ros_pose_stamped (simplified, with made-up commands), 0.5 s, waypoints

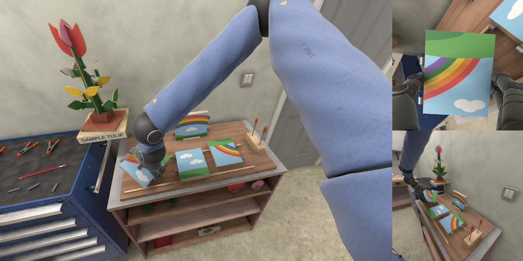R 642 140 115, 54 29 -79, -48 -67 -57, 136, tips 0 -80 178, 15 79 179, -15 79 179. Base. Head -9 39. Camera 142 -15 687, 77 -12 -63, -15 -99 0
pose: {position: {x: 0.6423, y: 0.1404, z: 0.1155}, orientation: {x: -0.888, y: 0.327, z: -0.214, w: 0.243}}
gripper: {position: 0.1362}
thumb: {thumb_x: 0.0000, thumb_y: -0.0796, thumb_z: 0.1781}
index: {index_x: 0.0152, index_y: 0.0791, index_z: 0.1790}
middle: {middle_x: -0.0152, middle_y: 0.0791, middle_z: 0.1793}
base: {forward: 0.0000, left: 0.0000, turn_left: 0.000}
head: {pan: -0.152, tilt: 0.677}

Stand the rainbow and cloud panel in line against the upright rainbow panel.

pose: {position: {x: 0.6117, y: 0.1345, z: 0.1473}, orientation: {x: -0.776, y: 0.491, z: -0.195, w: 0.345}}
gripper: {position: 0.1217}
thumb: {thumb_x: 0.0000, thumb_y: -0.0476, thumb_z: 0.1811}
index: {index_x: 0.0152, index_y: 0.0515, index_z: 0.1821}
middle: {middle_x: -0.0152, middle_y: 0.0527, middle_z: 0.1826}
base: {forward: 0.0000, left: -0.0001, turn_left: 0.000}
